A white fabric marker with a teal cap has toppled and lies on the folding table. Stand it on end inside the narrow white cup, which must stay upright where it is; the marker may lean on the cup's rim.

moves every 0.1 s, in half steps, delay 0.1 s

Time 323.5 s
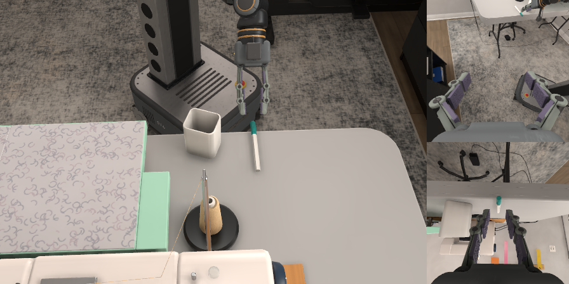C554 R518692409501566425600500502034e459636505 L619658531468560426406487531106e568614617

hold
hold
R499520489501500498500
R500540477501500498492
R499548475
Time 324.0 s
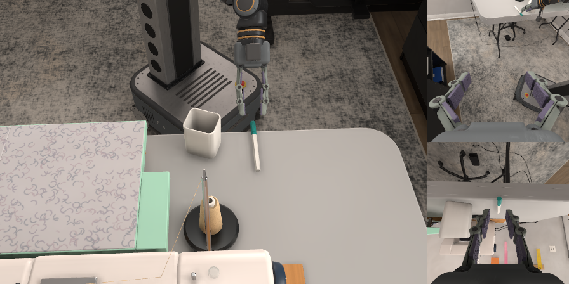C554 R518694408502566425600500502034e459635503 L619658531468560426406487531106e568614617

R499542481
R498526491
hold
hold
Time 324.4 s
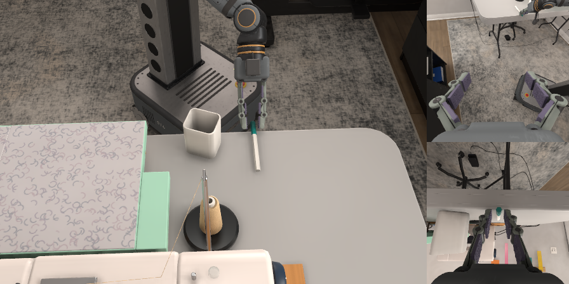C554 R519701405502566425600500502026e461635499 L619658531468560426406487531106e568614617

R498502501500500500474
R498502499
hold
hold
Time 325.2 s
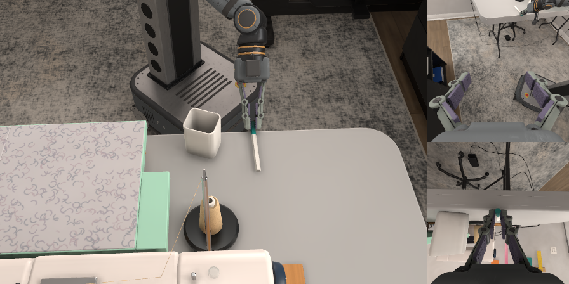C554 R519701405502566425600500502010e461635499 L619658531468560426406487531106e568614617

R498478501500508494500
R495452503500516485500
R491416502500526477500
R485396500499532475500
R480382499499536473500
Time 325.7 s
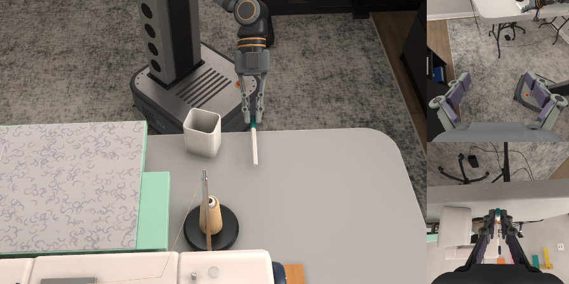C554 R518693405501566425600493494010e459635502 L619658531468560426406487531106e568614617

R472380497497538472500
R463382492498538470500
R454386487498538470500
R441392482495538472500
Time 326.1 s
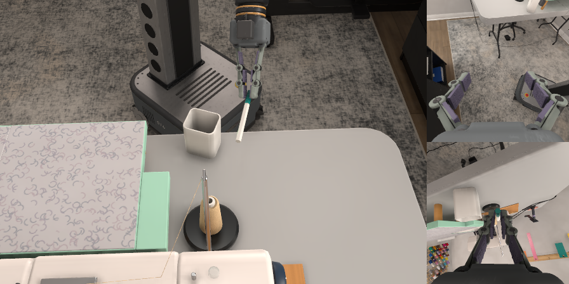C554 R514672405496566425593475473010e456636504 L619658531468559426406487531106e568614616

R433398480495538472500
R425414478495538472500
R421432477495538472500
R425458480493538471500
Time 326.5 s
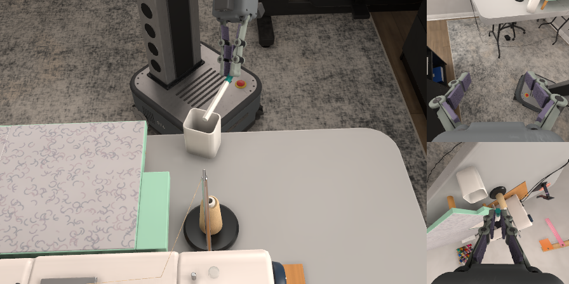C554 R503653402491566425579459454010e448635498 L619658531468559426406487531106e568614616

R434478482492542469500
R458494488489556447500
R479498494485572425500
R494502498481582410500
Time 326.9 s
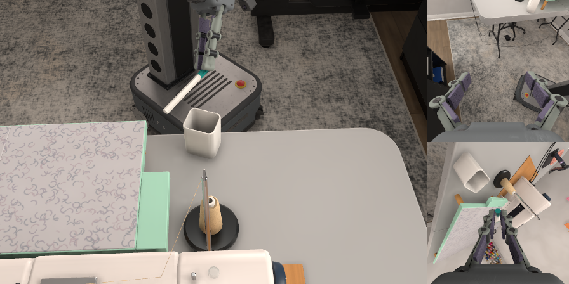C554 R492647399486565425553442439010e437633490 L619658531468560426406487531106e568614616

R498502499479586403500
R498502499479586403500
R496502499479586401500
R496502499479586401500
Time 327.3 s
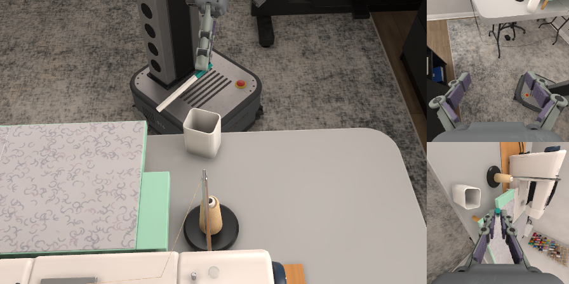C554 R492647399484565425479424439010e438633490 L619658531468560426406487531106e568614616

R496502499479586401500
R496502501479586401500
R496502501481584404500
R496502501482578412500
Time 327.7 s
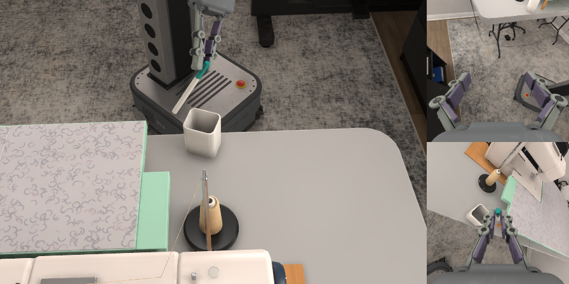C554 R492647399484565425415452477010e438633490 L619658531468560426406487531106e568614616

R496502499485566425500
R498502499490542452500
R498502499494520476500
hold
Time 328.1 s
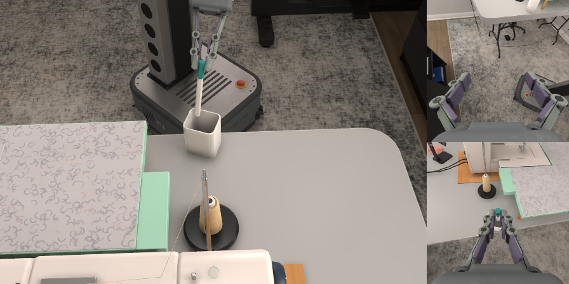C554 R492647399484565426402496518010e438633489 L619658531468560426406487531106e568614617

hold
hold
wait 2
R498532499
R498564499
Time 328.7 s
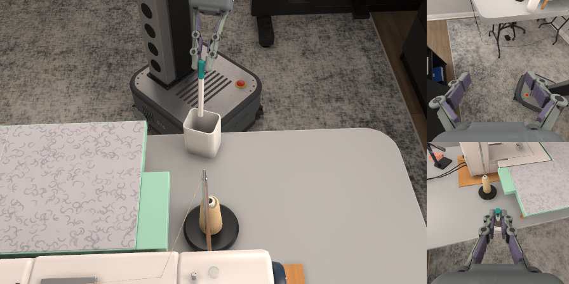C554 R492647399484565426402500521010e438633490 L619658531468560426406487531106e568614617

R498592501
R499598502
R499594504
R499582504
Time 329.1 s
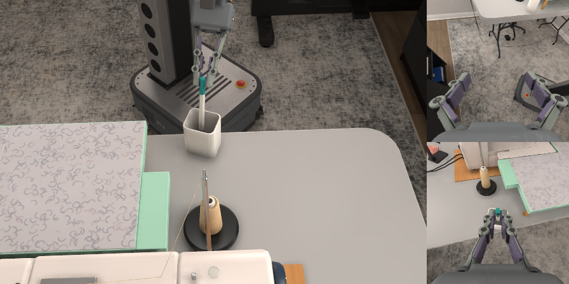C554 R492660399484565426402499521010e439634494 L619658531468560426406487531106e568614617

R497562503
R498542501
R498524501
hold
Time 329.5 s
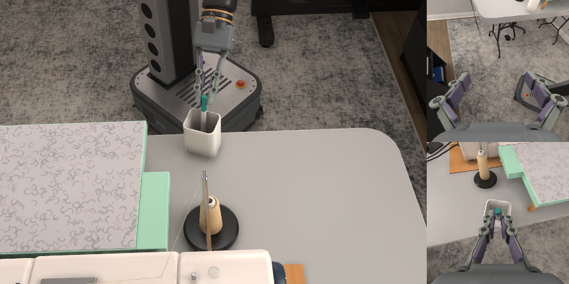C554 R492672399484565426402500521010e441635497 L619658531468560426406487531106e568614617

hold
R498504501500500500523
hold
hold
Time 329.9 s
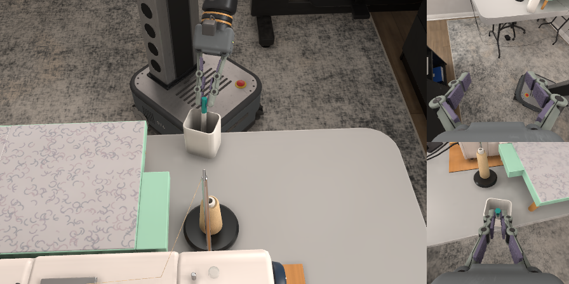C554 R492673399484565425402500521010e441635497 L619658531468560426406487531106e568614616

R496502499
hold
hold
R498500501
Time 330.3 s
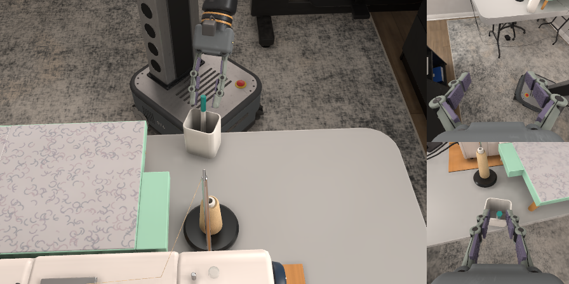C554 R492673399484565426402499521034e441635497 L619658531468560426406487531106e568614616

R501484511
R504464524500500500512
R507436541
R508418556501500498524
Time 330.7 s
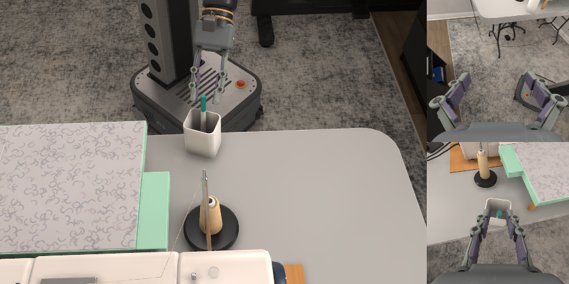C554 R493669402484565426402499521037e441635500 L619658531468560426406487531106e568614616

R510408561
R510416556
R505444536
hold
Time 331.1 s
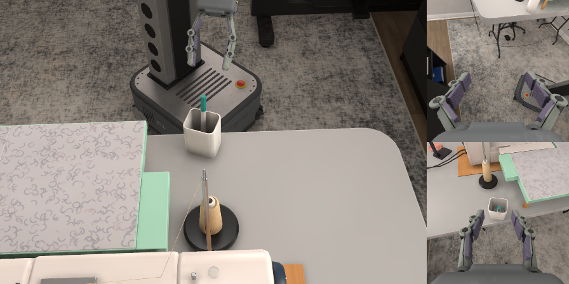C554 R495655411485565426402500520058e443636507 L619658531468560426406487531106e568614616

R498496501
hold
hold
hold
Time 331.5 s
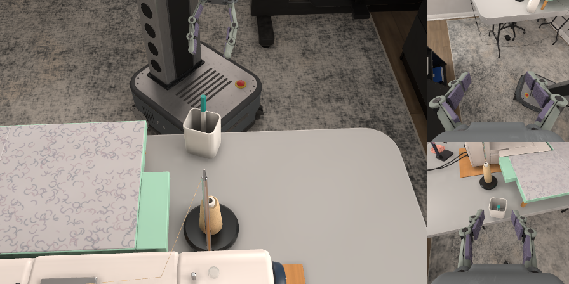C554 R495652413485565426402500520058e445636509 L619658531468560426406487531106e568614616

hold
hold
hold
hold
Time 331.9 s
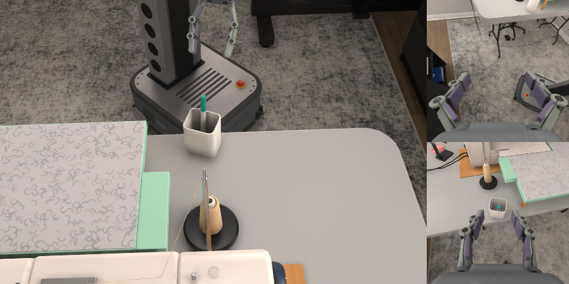C554 R495652413484565426402500521058e445636509 L619658531468560426406487531106e568614616

hold
hold
hold
hold
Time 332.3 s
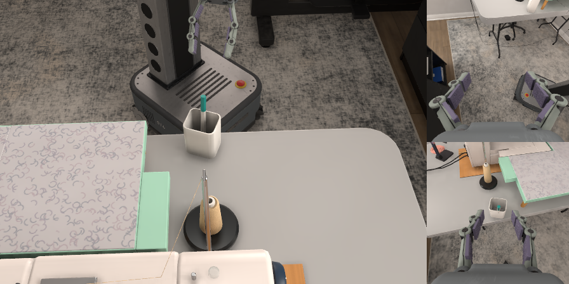C554 R495652413484565426402500521058e445636509 L619658531468560426406487531106e568614616

hold
hold
hold
hold
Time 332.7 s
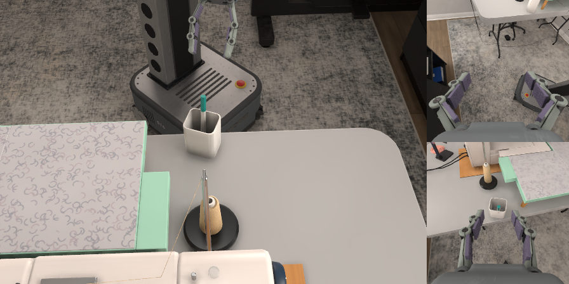C554 R495652413484565426402500521058e445636509 L619658531468560426406487531106e568614616

done
